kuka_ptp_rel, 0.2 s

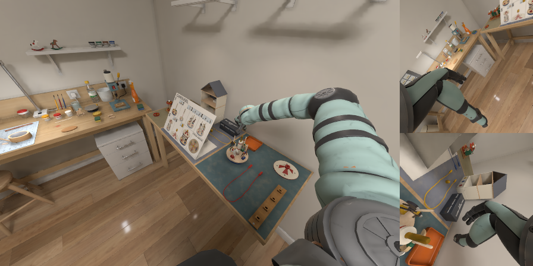R joints 92 73 -123 77 61 -38 59, 581 -533 190, 2 -53 -85, 100 1 2, 34, tips 13 16 104, 17 62 105, 3 62 105. L joints 90 112 -88 121 100 -57 49, 421 415 324, 0 0 -100, -100 0 0, 81, tips 13 10 103, 18 -89 104, 3 -90 105. Torso joints 331. Base. Camera 98 -35 653, 71 -33 -63, -40 -91 2

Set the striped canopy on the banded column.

R: PTP_REL {A1 -1.68, A2 3.55, A3 0.46, A4 2.12, A5 1.47, A6 -1.67, A7 5.19}
R: GRIP(34.0)
L: PTP_REL {A1 -0.01, A2 -0.02, A3 -0.01, A4 -0.05, A5 0.02, A6 0.03, A7 -0.05}
